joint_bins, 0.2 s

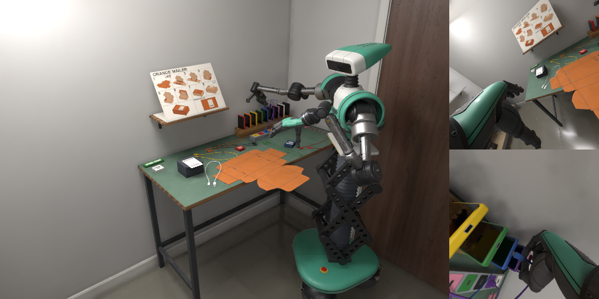R joints 67 48 -25 23 -5 -86 17, 383 -745 1034, -69 -11 -71, 34 -92 -20, 0, tips 14 35 106, 19 56 107, 7 45 63, -10 43 56, -22 42 51. L joints 6 49 40 130 83 -94 -7, 369 342 1214, 24 -13 -96, -84 46 -27, 96, tips 15 12 123, 21 -106 124, 4 -106 125, -13 -107 122, -28 -104 102. Torso joints 357. Base. Camera 537 1626 1763, 7 -91 -42, -100 -6 -4

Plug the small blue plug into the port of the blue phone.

139 124 125 111 123 133 130 0 128 128 128 128 128 128 128 128 128 128 128 128 128 128 128 128 128 128 129 128 128 128 255 128 128 128 128 128 128 128 128 128 128 128 128 128 128 128 128 128 128 128
